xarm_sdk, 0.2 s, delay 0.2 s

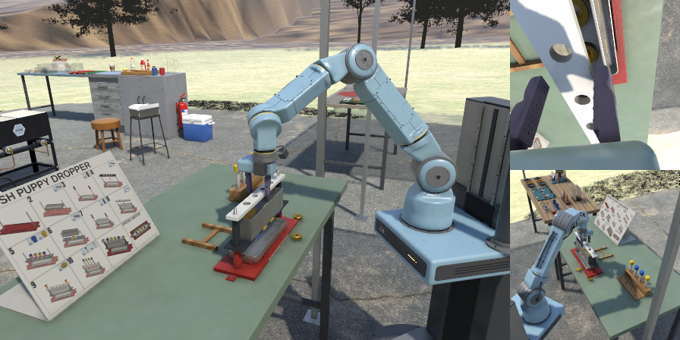R 589 14 177, -1 -1 -100, -82 57 0, 44. Camera 798 1012 596, -17 -93 -33, -98 19 -2
arm.set_servo_cartesian([588.6, 13.9, 176.9, 180.0, -0.8, -124.9])
arm.set_gripper_position(525)

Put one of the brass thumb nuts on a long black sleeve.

arm.set_servo_cartesian([581.7, 15.1, 207.4, 180.0, -0.8, -129.7])
